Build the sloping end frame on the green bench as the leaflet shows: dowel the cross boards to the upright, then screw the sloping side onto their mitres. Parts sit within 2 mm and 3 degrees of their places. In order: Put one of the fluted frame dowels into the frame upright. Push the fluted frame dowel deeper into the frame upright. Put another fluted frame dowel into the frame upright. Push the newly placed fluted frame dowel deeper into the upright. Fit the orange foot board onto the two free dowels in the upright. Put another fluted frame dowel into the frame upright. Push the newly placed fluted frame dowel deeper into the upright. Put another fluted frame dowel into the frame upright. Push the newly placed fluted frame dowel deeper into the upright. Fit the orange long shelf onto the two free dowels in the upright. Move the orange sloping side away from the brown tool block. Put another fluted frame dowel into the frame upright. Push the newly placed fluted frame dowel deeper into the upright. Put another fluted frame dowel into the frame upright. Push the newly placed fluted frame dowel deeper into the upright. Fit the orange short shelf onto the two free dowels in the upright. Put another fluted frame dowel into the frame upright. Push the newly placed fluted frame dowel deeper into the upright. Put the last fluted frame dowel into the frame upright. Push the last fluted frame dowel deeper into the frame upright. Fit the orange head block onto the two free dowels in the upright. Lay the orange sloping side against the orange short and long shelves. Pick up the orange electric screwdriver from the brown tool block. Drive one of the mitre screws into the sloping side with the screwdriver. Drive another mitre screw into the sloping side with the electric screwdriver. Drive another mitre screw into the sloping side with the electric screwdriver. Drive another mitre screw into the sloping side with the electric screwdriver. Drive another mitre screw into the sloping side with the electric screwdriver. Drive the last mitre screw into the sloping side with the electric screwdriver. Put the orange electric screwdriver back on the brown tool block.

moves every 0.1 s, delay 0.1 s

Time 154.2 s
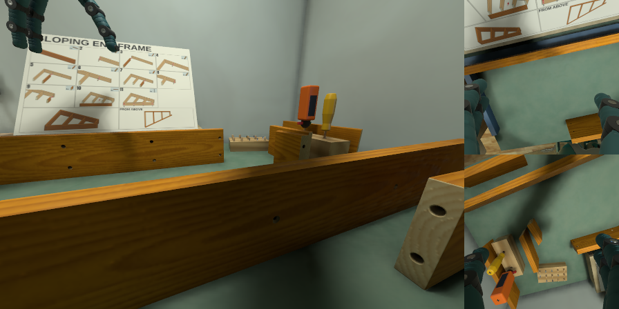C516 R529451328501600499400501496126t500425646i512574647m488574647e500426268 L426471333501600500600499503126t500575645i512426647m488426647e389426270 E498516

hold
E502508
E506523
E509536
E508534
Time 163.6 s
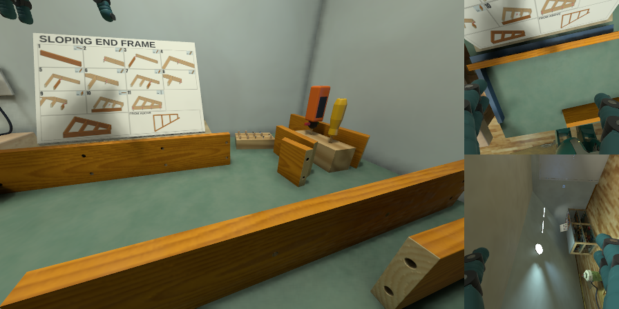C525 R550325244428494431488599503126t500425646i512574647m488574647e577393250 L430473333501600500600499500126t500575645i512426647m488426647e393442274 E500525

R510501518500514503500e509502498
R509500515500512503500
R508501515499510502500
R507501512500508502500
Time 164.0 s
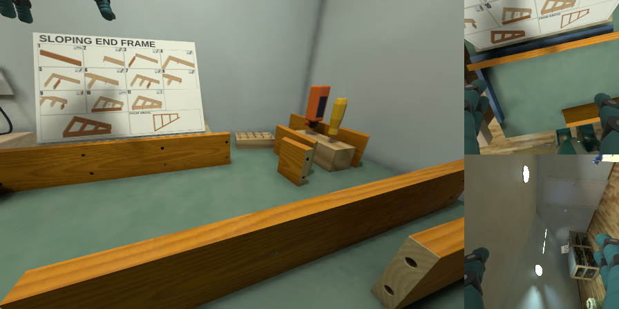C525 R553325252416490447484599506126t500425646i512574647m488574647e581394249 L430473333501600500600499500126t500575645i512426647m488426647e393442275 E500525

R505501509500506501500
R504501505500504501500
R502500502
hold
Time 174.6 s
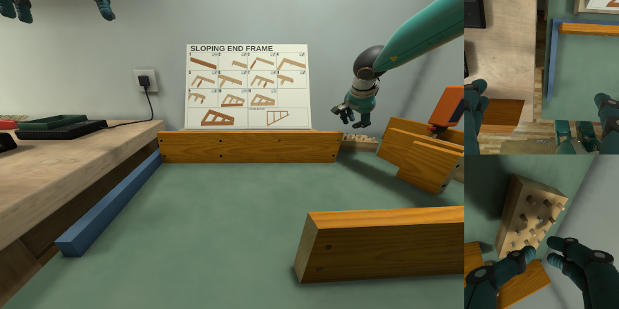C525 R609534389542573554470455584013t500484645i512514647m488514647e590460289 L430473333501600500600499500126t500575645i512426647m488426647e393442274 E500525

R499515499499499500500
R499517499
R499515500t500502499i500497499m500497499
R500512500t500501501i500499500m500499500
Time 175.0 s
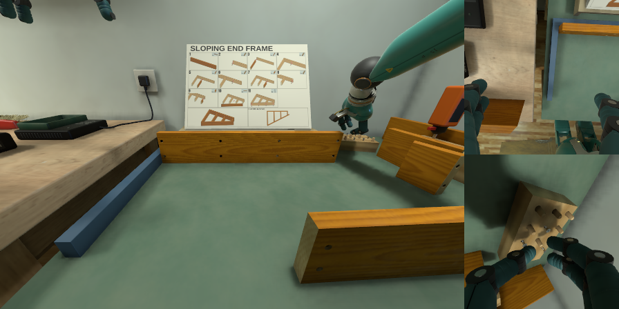C525 R608540389542573554469456584013t500484645i512514647m488514647e589464290 L430473333501600500600499500126t500575645i512426647m488426647e393442274 E500525

R499511500t500502499i500498499m500498499
R500510500t500504499i500496499m500497499
R501508500t500500501i500500501m500501500
R500505500t500499501i500501501m500501501
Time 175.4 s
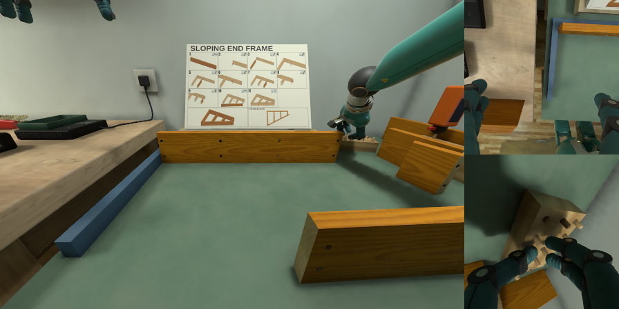C525 R608544389542573554469456584007t500487644i512511646m488511646e588468290 L430473333501600500600499500126t500575645i512426647m488426647e393442274 E500525

hold
hold
hold
Rt500498501
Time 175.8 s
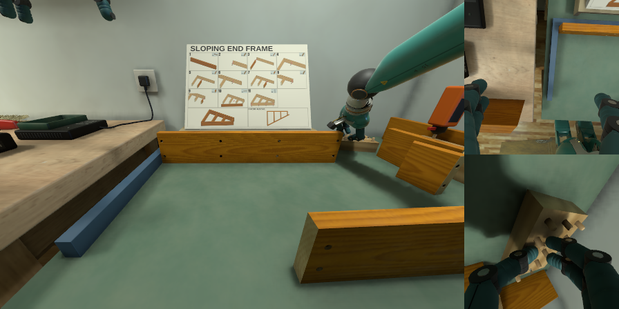C525 R608545389542573554469456584008t500487645i512513647m488513647e588469290 L430473333501600500600499500126t500575645i512426647m488426647e393442275 E500525

R500501500t500497501
hold
Rt500499501i500498500m500498500
R500502500t500503501i500494500m500495500
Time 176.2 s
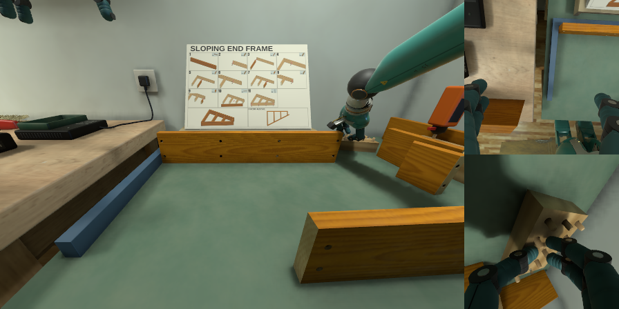C525 R608545389542573554469456584008t500487645i512513647m488513647e588469290 L430473333501600500600499500126t500575645i512426647m488426647e393442275 E500525

R500503500m500494500
R500504500499500500500t500499501i500494500m500494500
Rt500499500i500498499m500497499
R500504501t500503499i500496498
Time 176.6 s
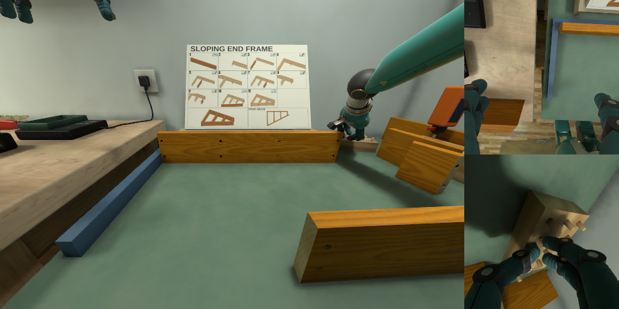C525 R608545389542573553469456584001t500490645i512509648m488507647e588469291 L430473333501600500600499500126t500575645i512426647m488426647e393442275 E500525

Rt500505498i500495497m500498498
hold
Rm500498499
R500503500i500494498
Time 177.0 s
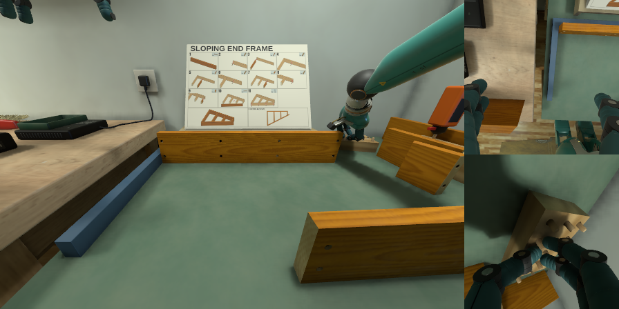C525 R608546389542573553469456584000t500492644i512509647m488505645e587469291 L430473333501600500600499500126t500575645i512426647m488426647e393442275 E500525

hold
hold
hold
hold
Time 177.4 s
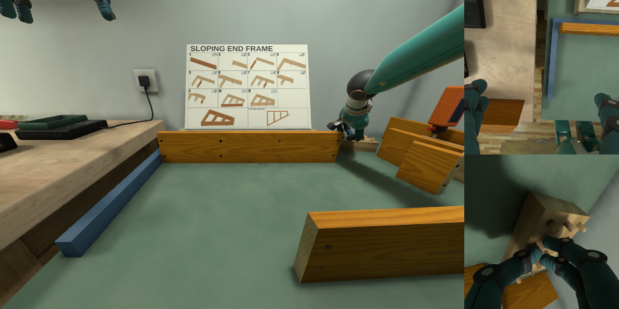C525 R608546389542573553469456584000t500492644i512509647m488504645e587470291 L430473333501600500600499500126t500575645i512426647m488426647e393442275 E500525

hold
R500500500
R500498500
R500495500
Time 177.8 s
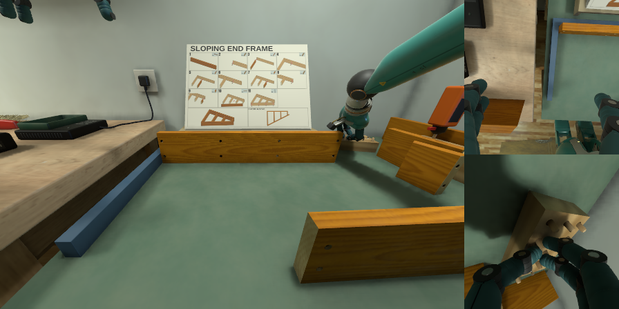C525 R608546389542574553469457584000t500492644i512509647m488504645e587469291 L430473333501600500600499500126t500575645i512426647m488426647e393442275 E500525

R500492500t500501500i500495498m500501501
R501489500m500502501
R501488500t500501500
R500488500
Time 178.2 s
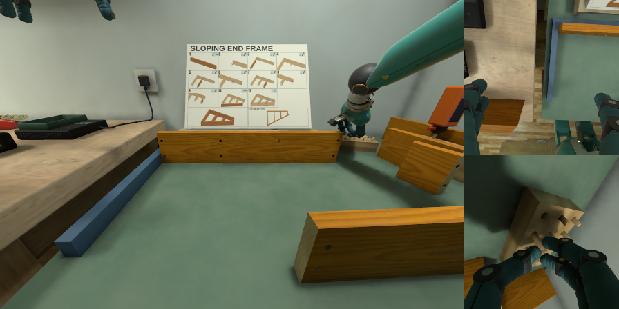C525 R608542389542573553469457584000t500491645i512509647m488505646e588467290 L430472333501600500600499500126t500575645i512426647m488426647e393442275 E500525

R500489500i500496499
R500491500
R500495500
R500498500
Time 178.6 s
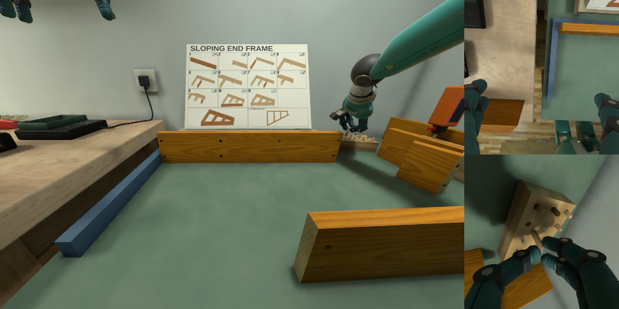C525 R608538389542574553469456584000t500491645i512509647m488506646e589464290 L430473333501600500600499500126t500575645i512426647m488426647e393442274 E500525

hold
hold
hold
R500490498 L500500489t500492500i500509500m500509500e493496493
R500476496 L500500477t500488500i500512500m500512500e485492484
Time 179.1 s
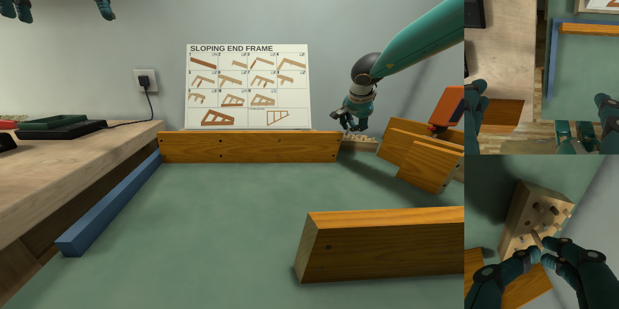C525 R608537389542574553469457584000t500490645i512508647m488506646e589463290 L430473333501600500600499500126t500575645i512426647m488426647e393442274 E500525

R500460493e509467492 L500503470500497500500t500489500i500511500m500511500e481488477
R499453491e510463489 L501508472500493499500t500491499i500511499m500511499e482492479
R498450491500501501500e510464487 L501515484499487498500t500493500i500511500m500511500e488500487
R496459489500503502500 L501521498498483498500t500494500i500511500m500511500
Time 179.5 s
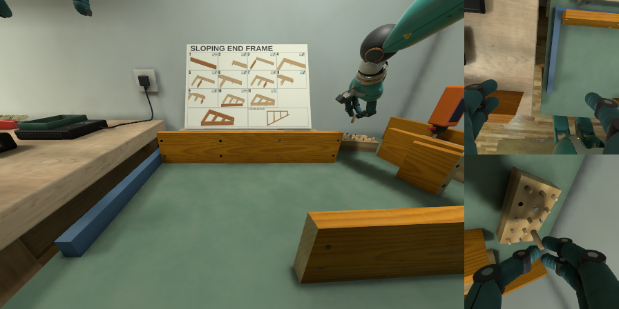C525 R608522387542573554469456584000t500490645i512508647m488506646e593450286 L431474322501600500600499505106t500562646i512440647m488440647e386438266 E500525

R489469488503506503500 L502522504498481497500t500494500i500512500m500512500
R482486484504510505500 L502523505499481497500t500493500i500512500m500512500
R477497481505513507500 L502523505499481498500t500492500i500512500m500512500
R473503480506515508500 L502522505499481498500t500492500i500512500m500512500
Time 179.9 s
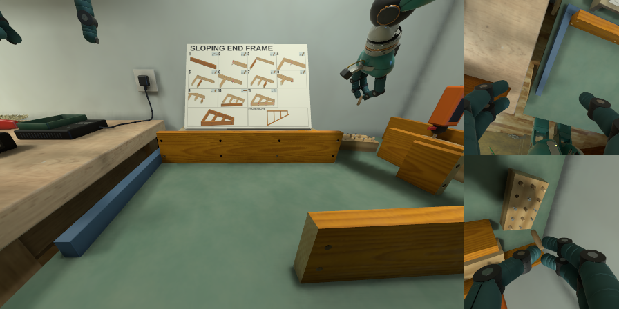C525 R604509381543573553478452585000t500490645i512508647m488506646e596440282 L431483322505600499595496531084t500554646i512454647m488454647e384441265 E500525

R471508480507516508500 L502522505499481498500t500491500i500512500m500512500
R471508480507516508500 L502522504499481498500t500491500i500512500m500512500
R471507479506516509500 L502523504499481498500t500491500i500512500m500512500
R471507479506516509500 L502523505499481498500t500490500i500512500m500512500
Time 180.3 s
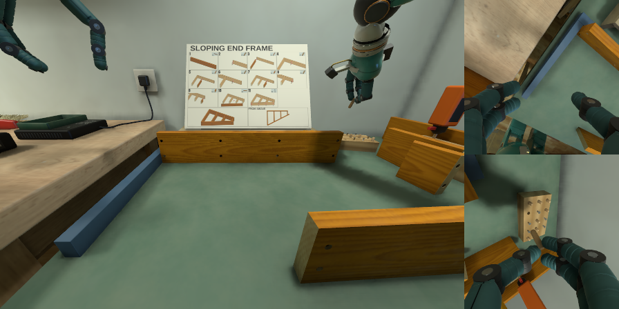C525 R592511372546573550504442582000t500490645i512508647m488506646e594436281 L433493324508600498582494557060t500544646i512468647m488468647e383445266 E500525

R471508480507516509500 L502523508499481498500t500488500i500512500m500512500
R472508480507516508500 L502523512499481497500t500488500i500511500m500511500
R472507479506516508500e487496504 L502523519499481497500t500487500i500506500m500506500
R472507479506516509500e485496505 L502524526499481498500t500487500i500504500m500504500
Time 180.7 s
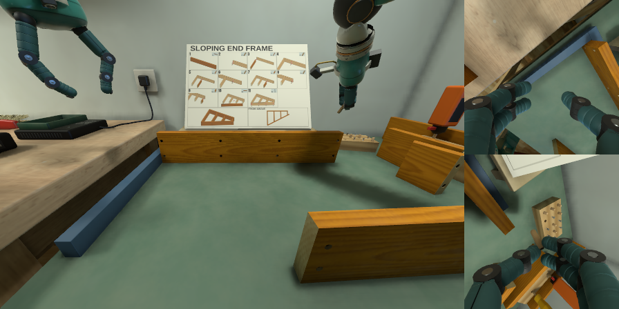C525 R580514363548574547530436571000t500490645i512508647m488506646e591435283 L434503327512599499562493578033t500532646i512481647m488481647e383449268 E500525

R471507480506516509500e486498505 L502524533499481498500i500501500m500501500
R472508480506516509500 L503526537499481497500t500492497i500508497m500508497
R472507480507516508500 L503524539500481497500t500496500i500501500m500501500
R472507479507516508500 L503524539499481497500t500493497i500505498m500505498
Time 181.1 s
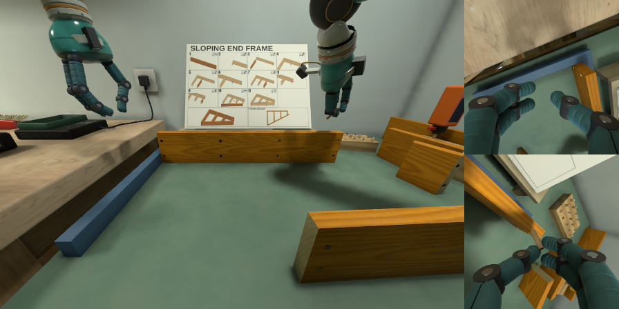C525 R567517354549577542553436555000t500490645i512508647m488506646e585434284 L435513341516599501537493593016t500519645i512486646m488486646e390455275 E500525

R471508479507516508500 L503521541499481497500t500486495i500509497m500509497
R471508479506516509500 L503516542500482498500t500499500i500501500m500501500
R472507480506516509500 L503508537500485498500t500504503i500495502m500495502
R472507480507515508500 L503502528500489499500t500507504
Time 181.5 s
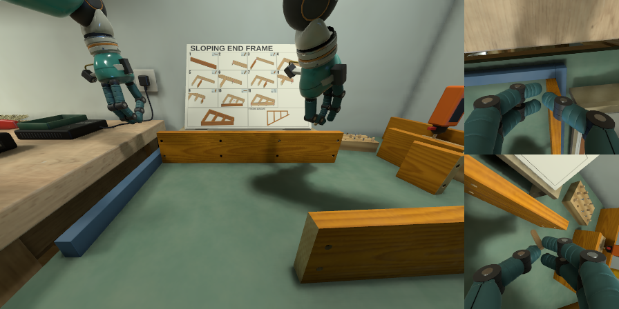C525 R555520345549578538571439534000t500490645i512508647m488506646e579434287 L436522359520598503510495599000t500508642i512493644m488493644e403462285 E500525

R472507479507516508500 L501499515
R472507479506516509500 L500499505501498500500
R471507480506515509500
R469506482507514509500e481503504
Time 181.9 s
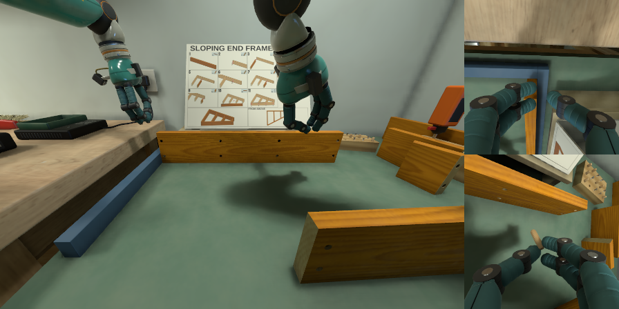C525 R543523336548581535584446509000t500490645i512508647m488506646e573436289 L437523366521598505499495600013t500515646i512486647m488486647e412464290 E500525

R466504488508513510500e479501503
R461501494509511512500
R457499500510509513500
R454498504511507514500
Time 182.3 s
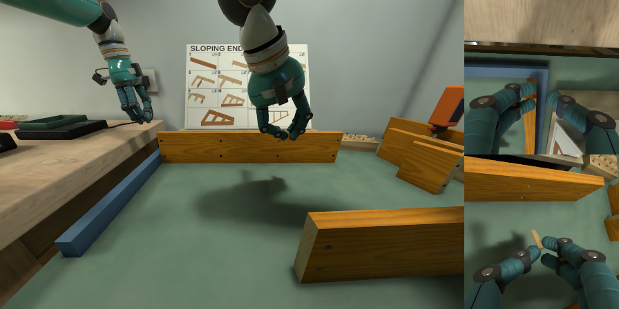C525 R528525330542583536591460487000t500490645i512508647m488506646e564437290 L437523366521598505499495600013t500515646i512486647m488486647e412464290 E500525

R452497506511506514500
R452497506511506514500
R452497506511506514500
R452497506512506514500
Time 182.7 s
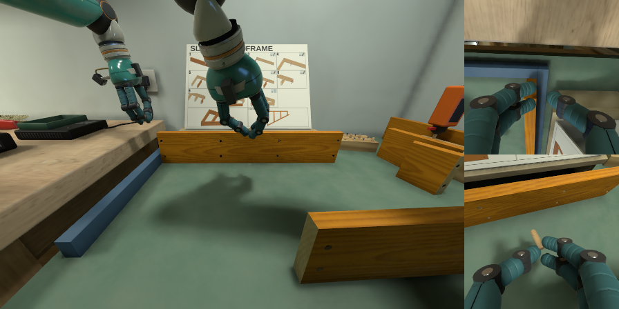C525 R507524332529584546595482472000t500490645i512508647m488506646e555439291 L437523366521598505499495600013t500515646i512485647m488485647e412464290 E500525

R452497506512506514500e471506498
R452499506511505514500e469507497
R454506506510505513500
R458515505510505512500
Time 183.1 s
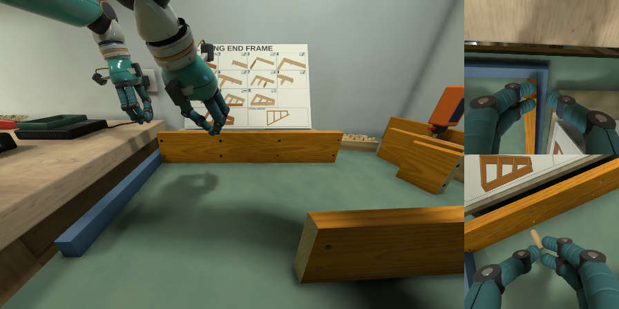C525 R486523335517580558593507463000t500490645i512508647m488506646e542442290 L437523366521598505499495600013t500515646i512485647m488485647e412464290 E500525

R462527505509504510500t500503499i500498499
R465536505507503508500t500504499i500497499m500499500
R467540505506503507500t500504498i500496498
R471539506506502507500t500504498i500495498m500498499
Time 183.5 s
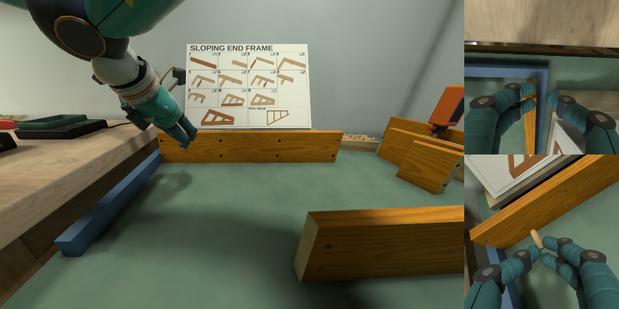C525 R469533338510574566587525459000t500491645i512509647m488506646e528454289 L437523366521598506499495600013t500515646i512485647m488485647e412464290 E500525

R479534510504501505500t500505498i500494498m500498499
R488526514502501503500
R496518514
R499511511
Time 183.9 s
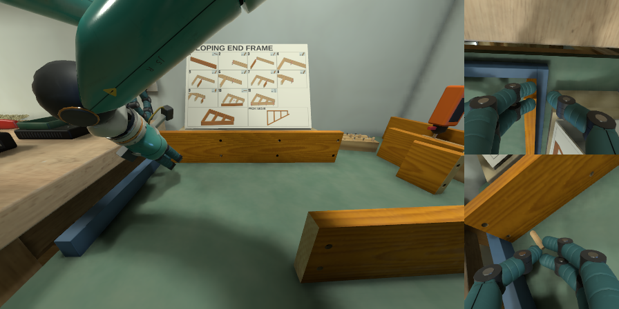C525 R459547342507571570584534458000t500492645i512509647m488504645e519469285 L437523366521598506499495600013t500515646i512485647m488485647e412464290 E500525

R500505506t500503499
R500502502t500501499i500495498m500501500
R501501501501500500500
hold
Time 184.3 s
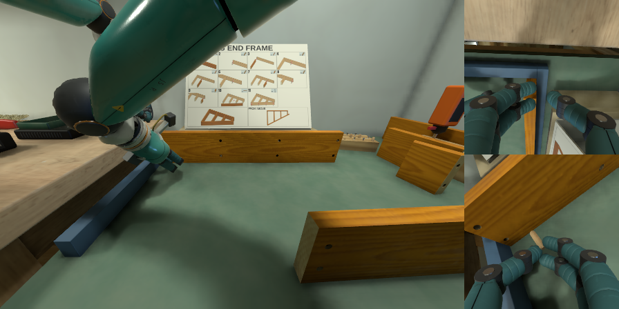C525 R459550345506571570584534458000t500492645i512509647m488504645e518473284 L437523366521598506499495600013t500515646i512485647m488485647e412464290 E500525

hold
L501506500
L501513500
R500500500 L501520500
